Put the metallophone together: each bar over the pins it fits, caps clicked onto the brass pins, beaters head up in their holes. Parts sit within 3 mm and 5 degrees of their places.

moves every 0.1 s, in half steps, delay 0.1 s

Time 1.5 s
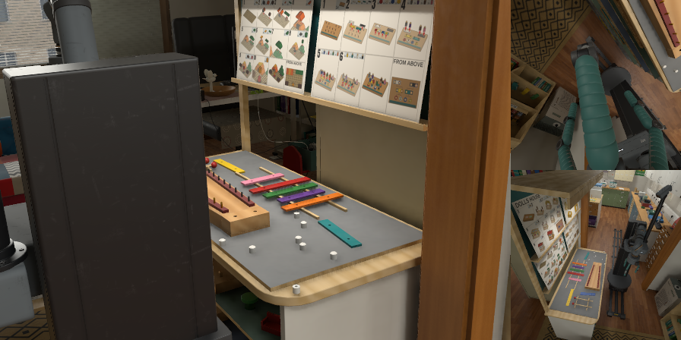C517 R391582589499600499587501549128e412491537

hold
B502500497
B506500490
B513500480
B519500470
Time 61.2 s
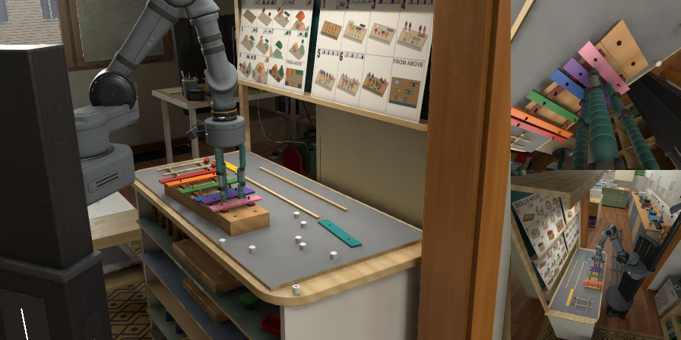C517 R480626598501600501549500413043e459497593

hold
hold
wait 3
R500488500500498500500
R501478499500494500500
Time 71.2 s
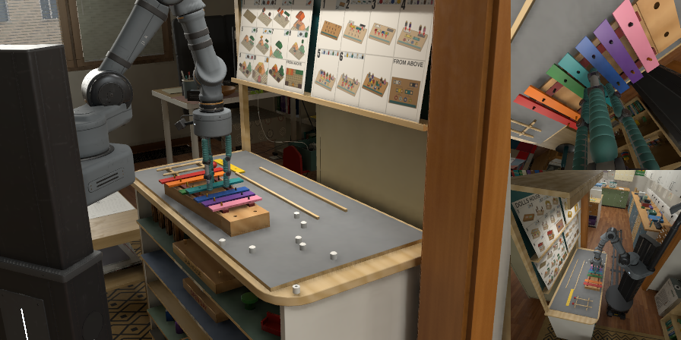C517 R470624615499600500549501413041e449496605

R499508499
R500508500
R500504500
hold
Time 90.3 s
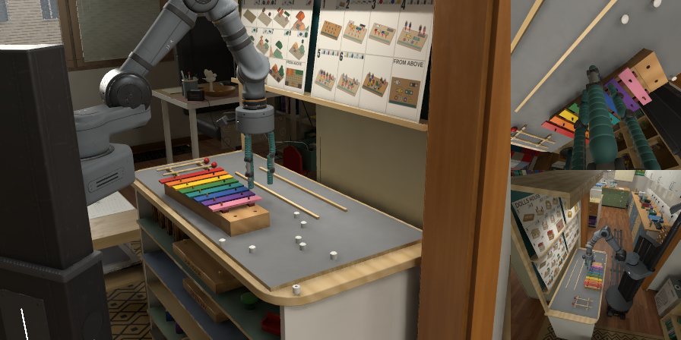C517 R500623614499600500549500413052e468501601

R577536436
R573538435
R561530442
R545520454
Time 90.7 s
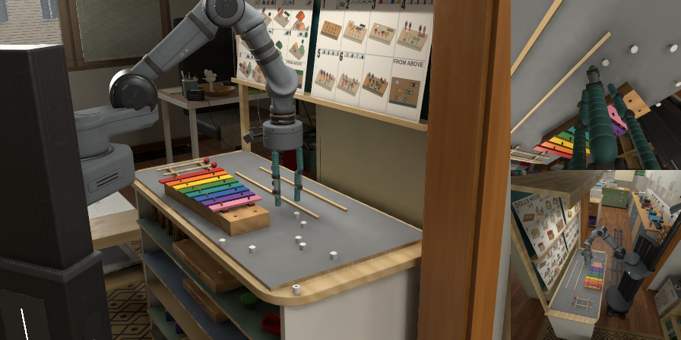C517 R517631599499600500549501413052e483508592

R527512470
R515506484
R509502495
hold
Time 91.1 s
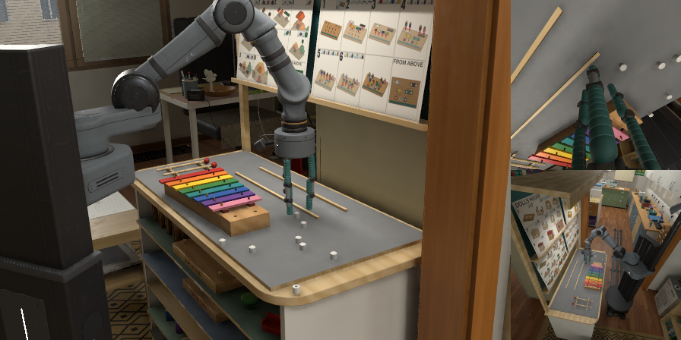C517 R523634594500600500549500413052e489512587

hold
hold
hold
R500500500500498500472
hold
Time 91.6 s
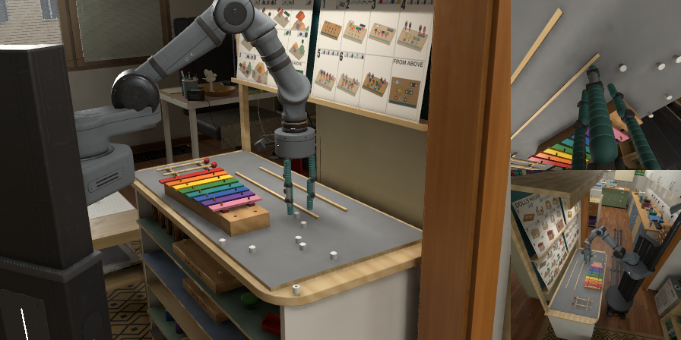C517 R523634594500600500549500413052e488512587

hold
hold
hold
hold
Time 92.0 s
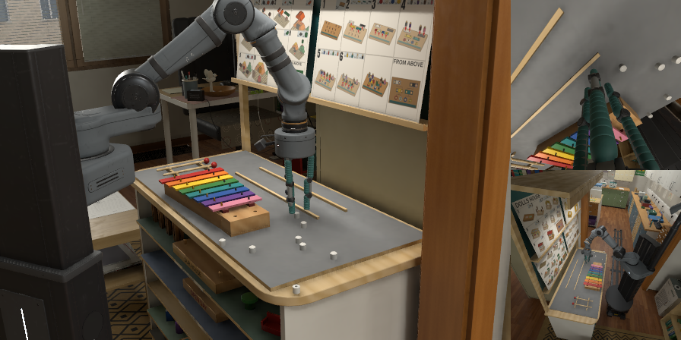C517 R523634594500600500549500413028e489512587

hold
hold
R500502500
R500506500
R500508500
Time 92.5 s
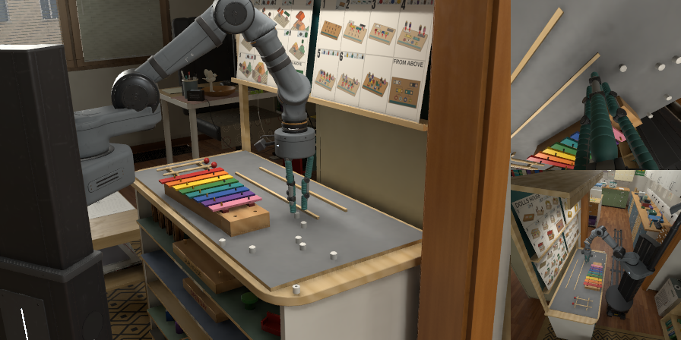C517 R523634594500600500549500413024e489513587

R500510500
R500510500
R500508500
R500508500
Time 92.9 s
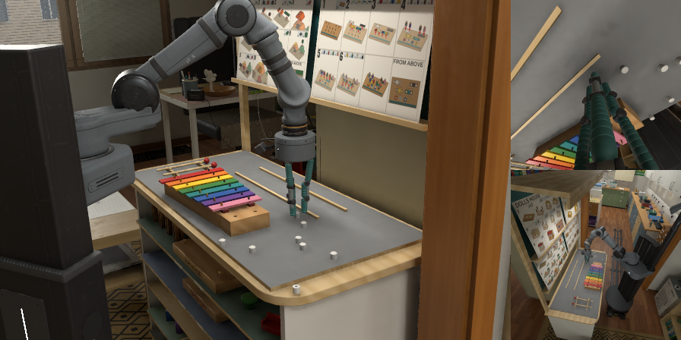C517 R523636594500600500549500413024e490514587

R500510500
R500510500
R500510500
R500508500
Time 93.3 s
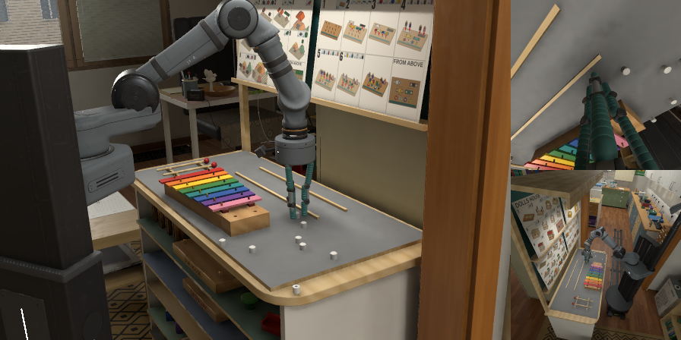C517 R523638594500600500549500413024e490515587

hold
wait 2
R500500500500500500484
hold
hold
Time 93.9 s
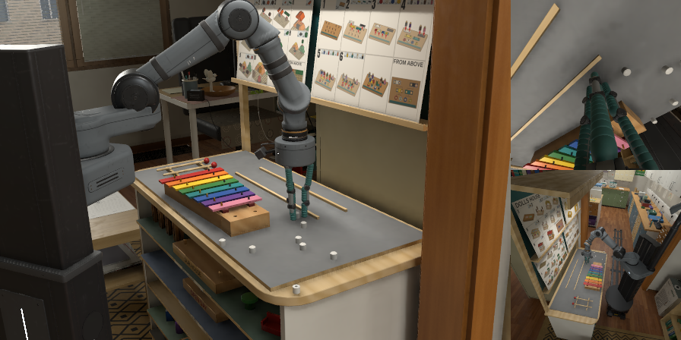C517 R523639594500600500549500413023e491516587

hold
hold
hold
hold
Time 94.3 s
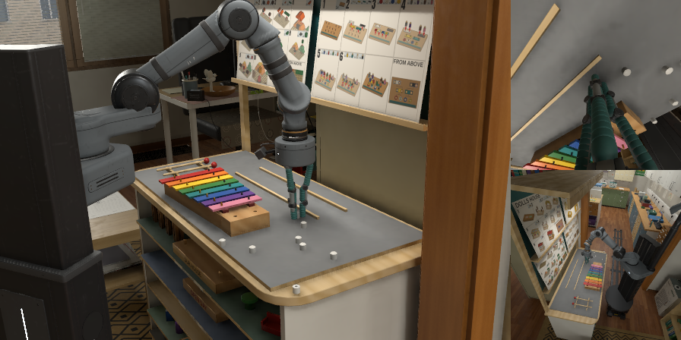C517 R523639594500600500549500413014e491516587

hold
hold
hold
R500488500
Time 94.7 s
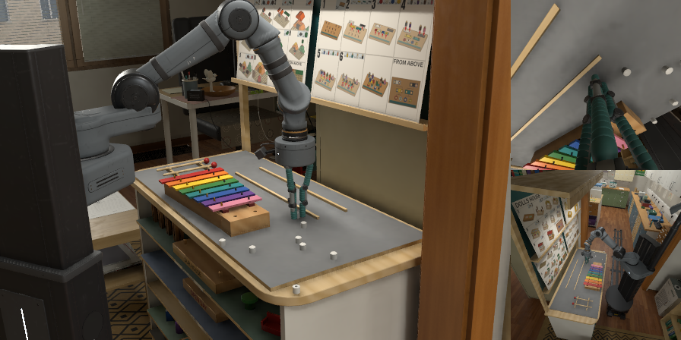C517 R523639594500600500549500413013e491516587

R497476503
R488472508
R476472516
R456468532
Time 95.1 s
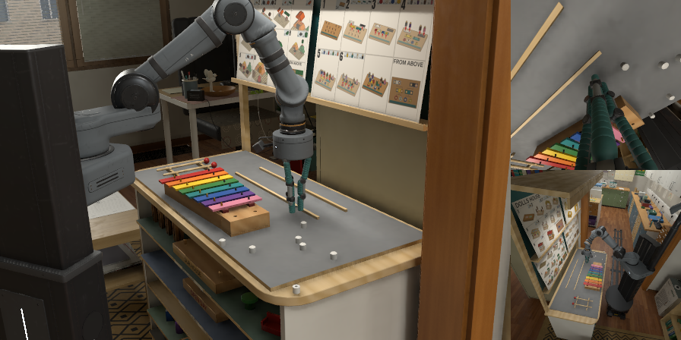C517 R520633595500600500549500413013e487511588

R435462547
R422464554
R419470554
R419476554
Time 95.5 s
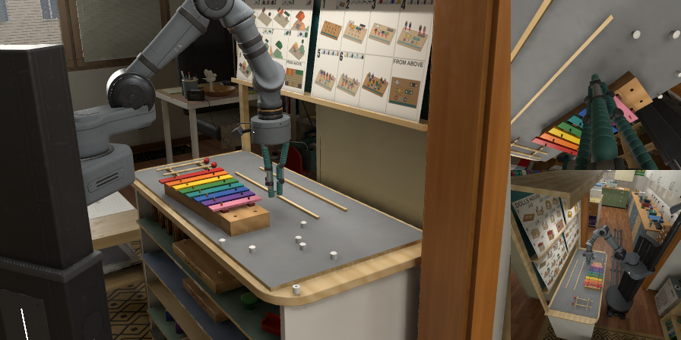C517 R504626606501600500549500413013e473502596

R418482555
R414486553
R415488552
R415490552
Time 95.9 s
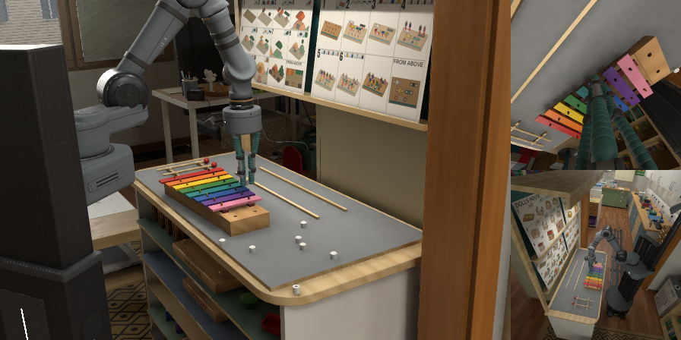C517 R488622617501600500549500413013e462498603

R414494551
R412498552
R411498550
R412500549
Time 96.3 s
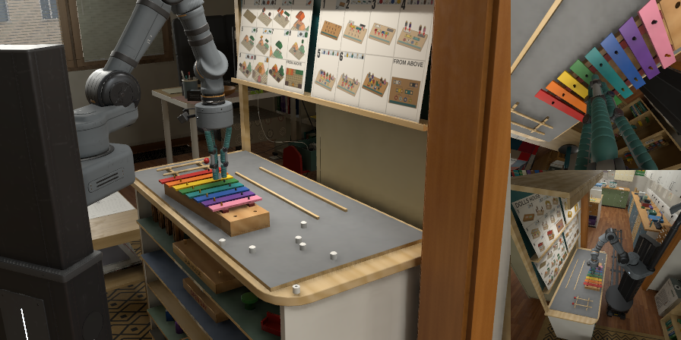C517 R466621629500600500549499413013e445495612

R411502548
R411500548
R413500546
R426500540
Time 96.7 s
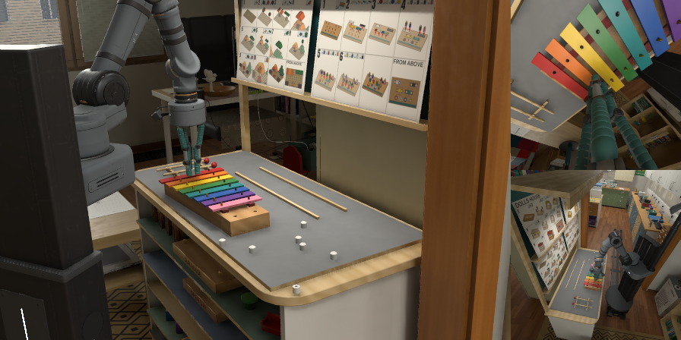C517 R446621640500600499549499413013e430494620

R443498530
R465498518
R481500512
hold
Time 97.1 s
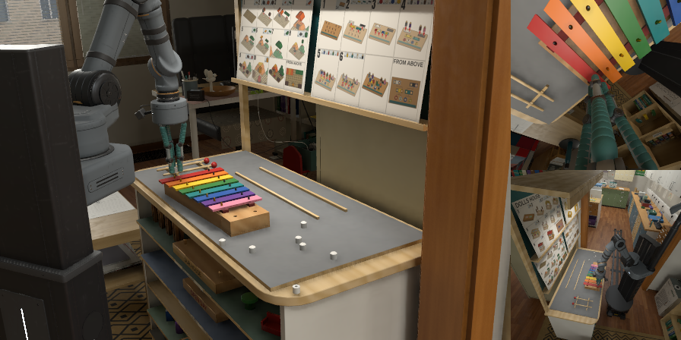C517 R437621644500600500549500413013e423494622

R499500501
hold
hold
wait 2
R499504499
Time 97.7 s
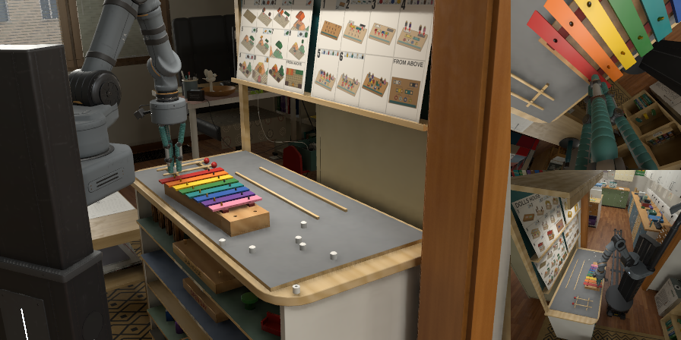C517 R437621645500600500549500413013e423494622

R500506497
R501508499
R500510500
R500512500
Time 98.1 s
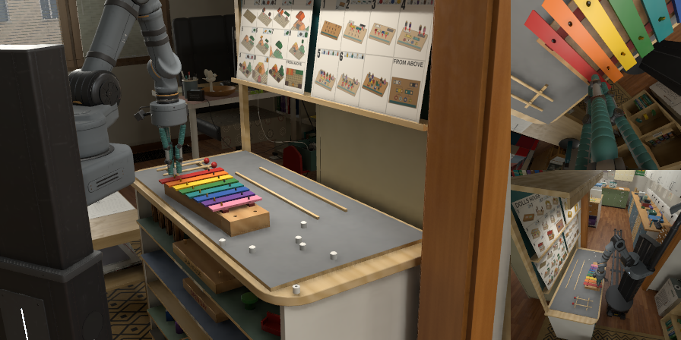C517 R437623644500600500549500413013e424495623

R500512500
R500510500
R500510500
R500512500
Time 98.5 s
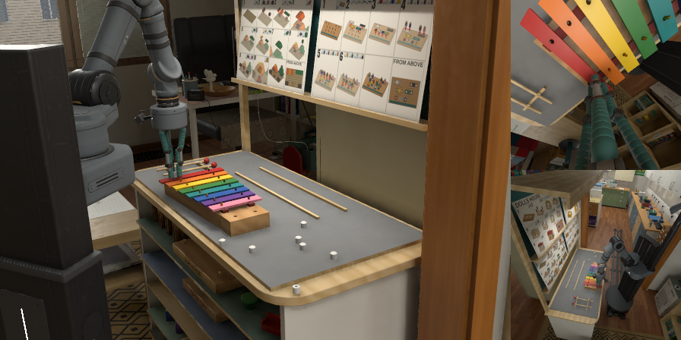C517 R437625644500600500549500413013e425497625

R500510500
hold
hold
R500504500
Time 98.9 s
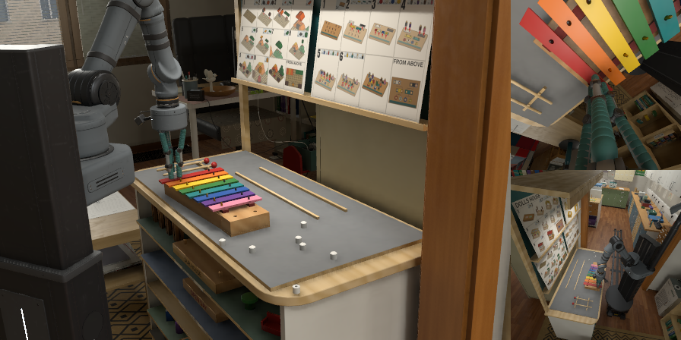C517 R437625644500600500549500413013e425497626

R500500500
R500498500
hold
hold
R500498500500502500510
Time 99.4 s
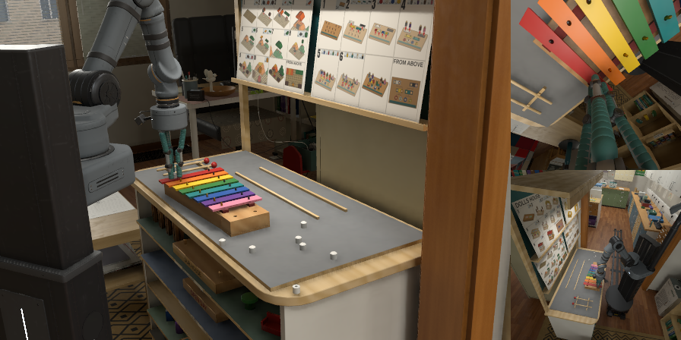C517 R437625644500600500549500413013e425497625

hold
hold
hold
hold
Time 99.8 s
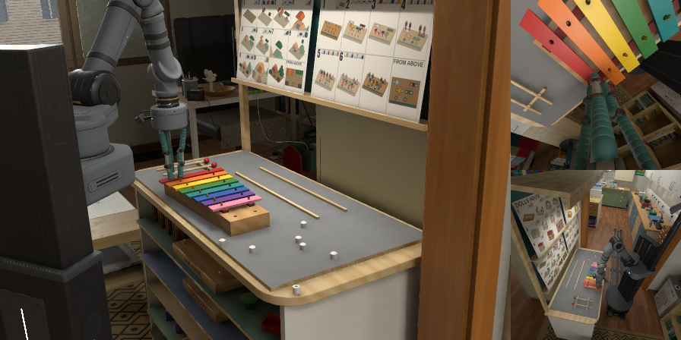C517 R437625644500600499549500413024e425497625

hold
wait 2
R500486500
R501474499
R508474490
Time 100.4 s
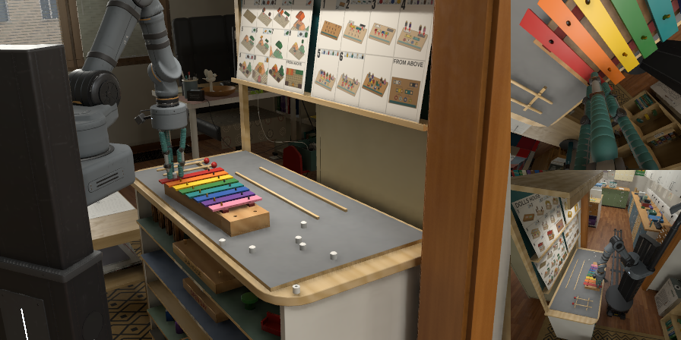C517 R437623644500600500549500413024e424495623

R517478480
R538478458
R559478437
R568482423e534486445
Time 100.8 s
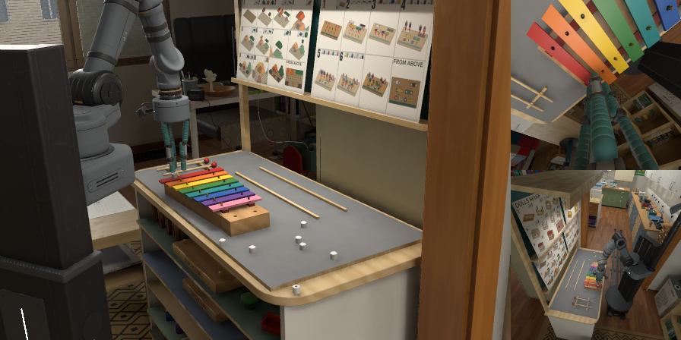C517 R443618638500600500549500413024e428491615

R570486419e528492448
R564490418e528496453
R565494417e528500456
R563500414e528504459
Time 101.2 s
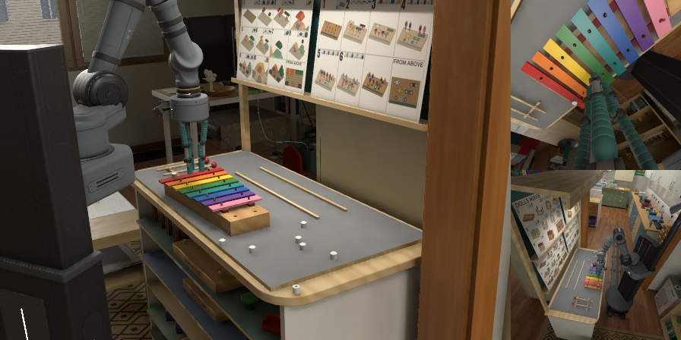C517 R458615620499600501549501413024e435489603

R559502410e529508458
R552508408e532512458
R546514405
R541520404
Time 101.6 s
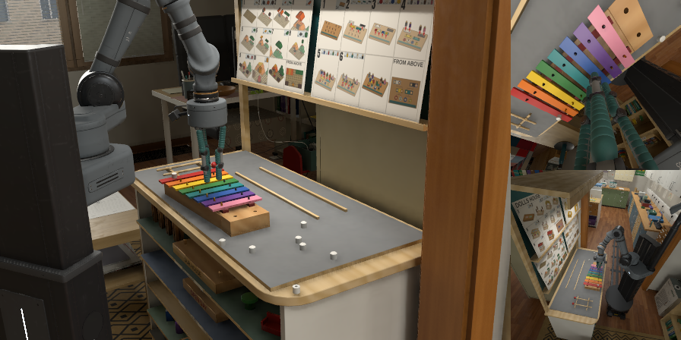C517 R470616600499600501549501413024e443491593

R534526403e545514449
R524532401e541522444
R514536402e544522439
R505542404
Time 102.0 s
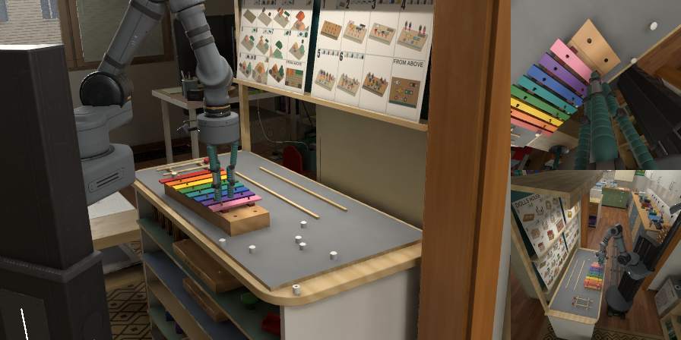C517 R477622579500600501549501413024e454495580

R501546408
R496542420
R493532439
R494520463e499520472
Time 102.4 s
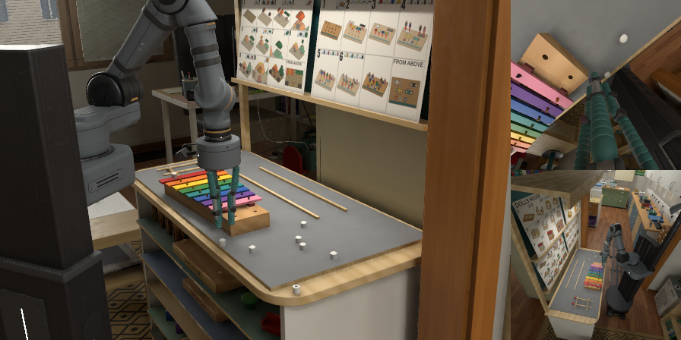C517 R477630562500600501549501413024e461500568

R495512480e491512490
R498504491
hold
hold
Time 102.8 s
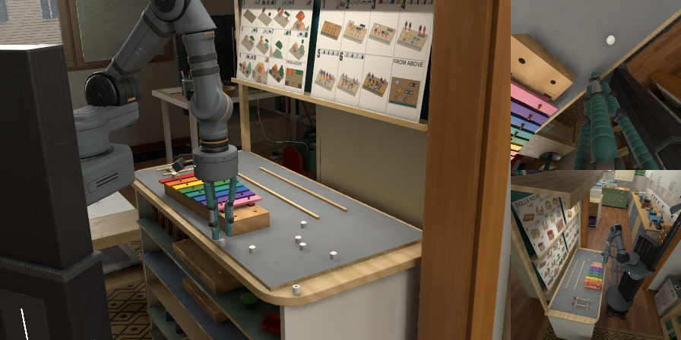C517 R476633556500600500549500413024e461503563

hold
hold
R503502500
R506502500
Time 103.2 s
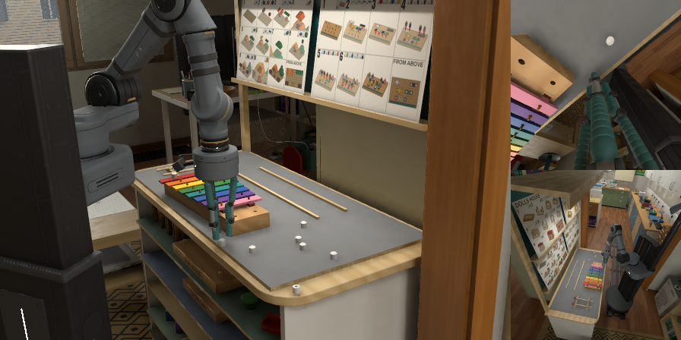C517 R476633556500600500549500413024e461503563

R506504500
R503506500
R500510500
R500510500
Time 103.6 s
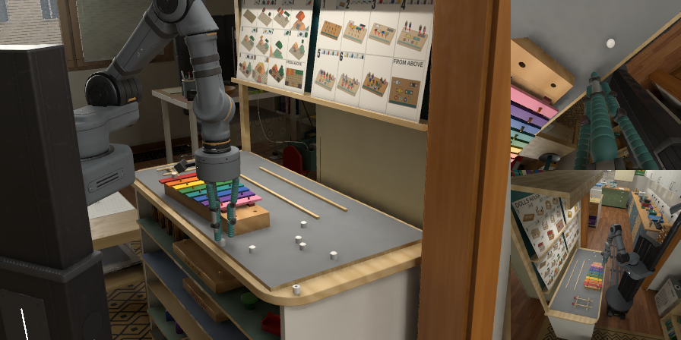C517 R477634556500600500549500413024e462504563

R500510500
R500508500
R500508500
R500510500
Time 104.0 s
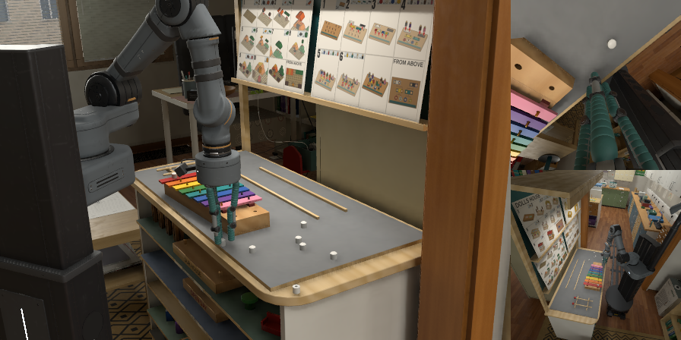C517 R477637556500600500549500413024e464506563

R500510500
R500508500
R500506500
R500504500
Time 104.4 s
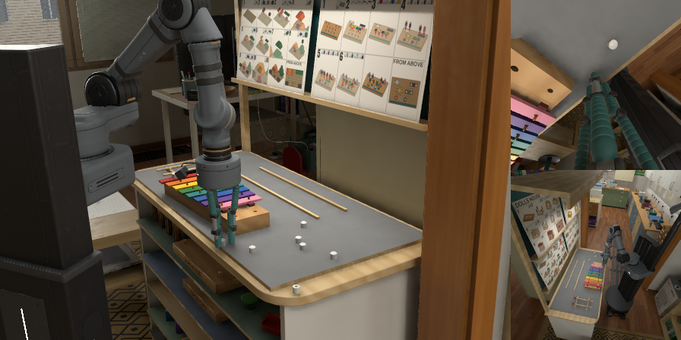C517 R477639556500600500549500413024e465508562

hold
hold
R500500500500500500484
hold
hold
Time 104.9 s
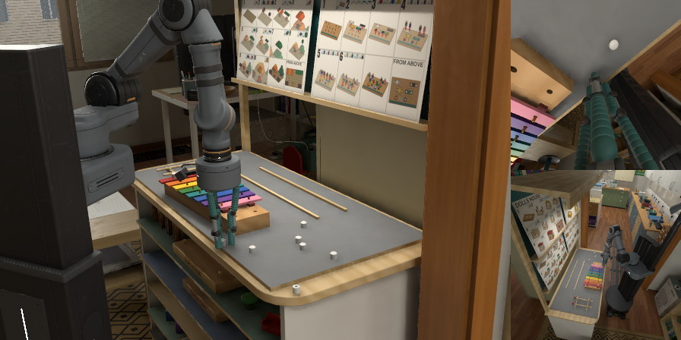C517 R477639556500600500549500413024e465508562

hold
hold
hold
hold
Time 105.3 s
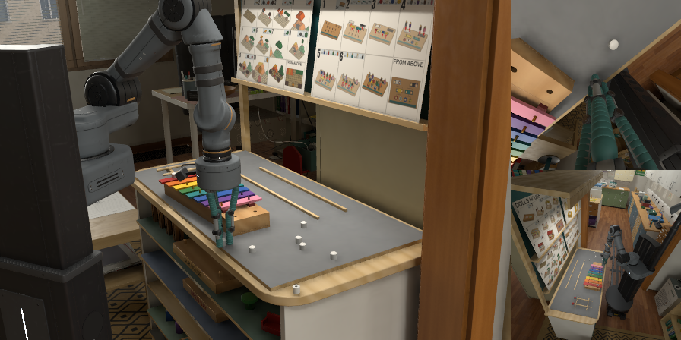C517 R477639556500600500549500413014e465508562

hold
hold
hold
R500488500
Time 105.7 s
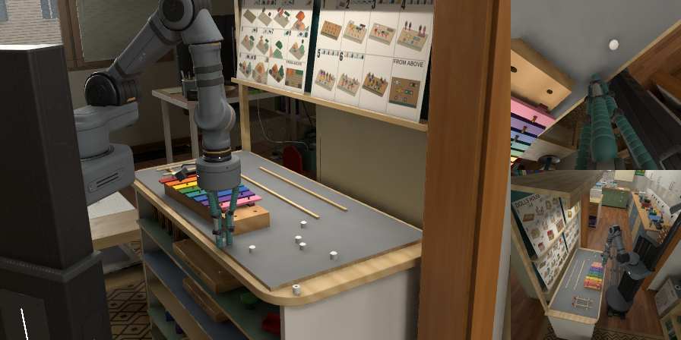C517 R477639556500600500549500413013e465508562

R497476503
R492470512
R487470525
R479464548e458474546
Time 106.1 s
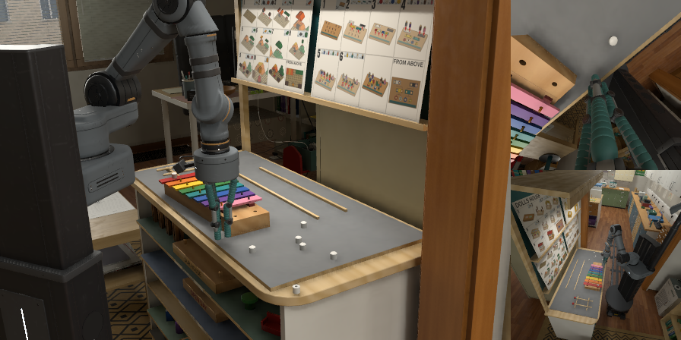C517 R476633559500600500549500413013e460502566

R468460572e440468565
R462462583e428476570
R463468587e431478567
R464474589e434484562
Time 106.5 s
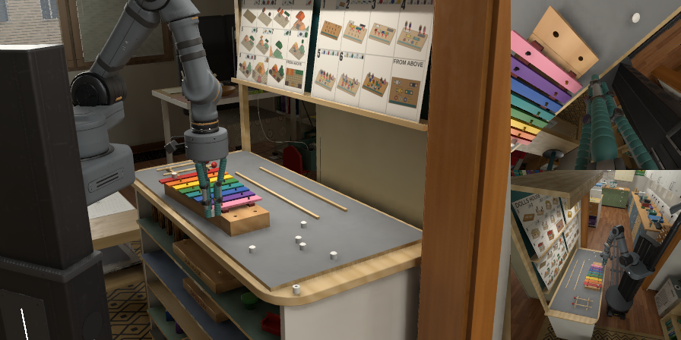C517 R468625576500600499549499413013e445496581

R463480590
R463486590
R462490593
R464494594
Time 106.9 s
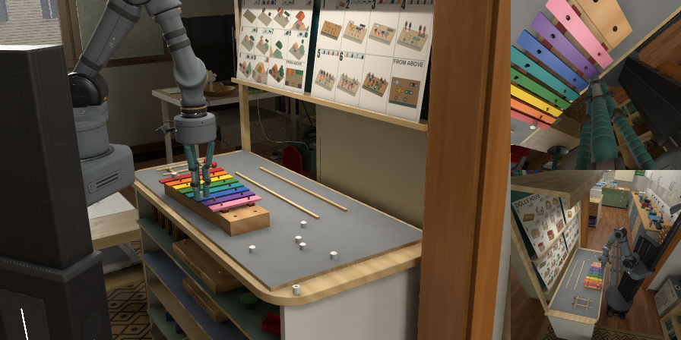C517 R460621596500600499549499413013e434494593

R464498594
R462502593
R462504593
R464504594
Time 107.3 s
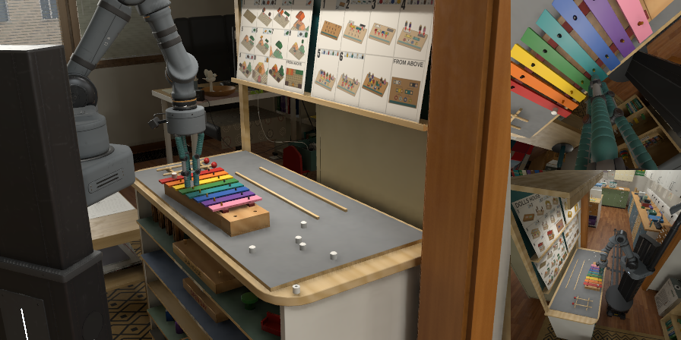C517 R451621617500600499549499413013e426495605

R463504590
R467502578
R473500559
R482498537
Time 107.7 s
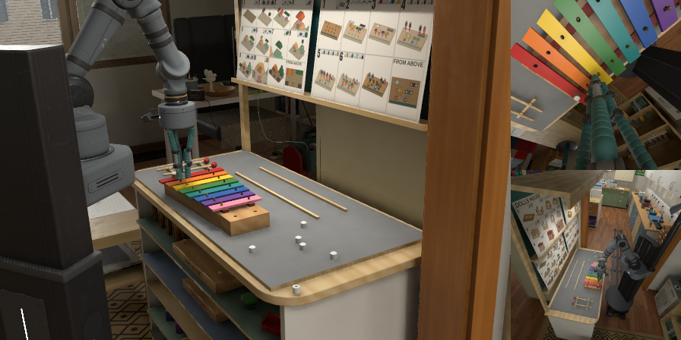C517 R444621632500600499549499413013e421497612

R492498521
R498500510
hold
hold
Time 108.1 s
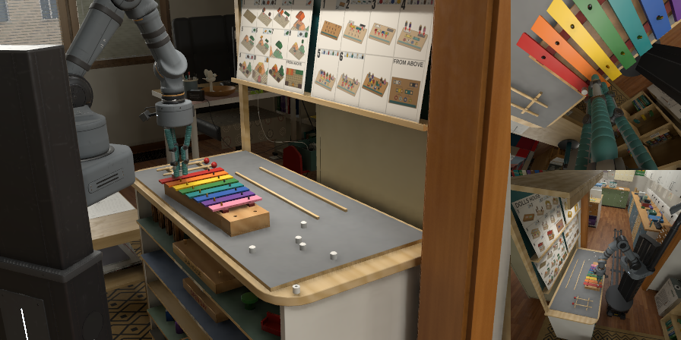C517 R442621636500600500549500413013e419498615

hold
hold
R500502500
R501506501
R501508501
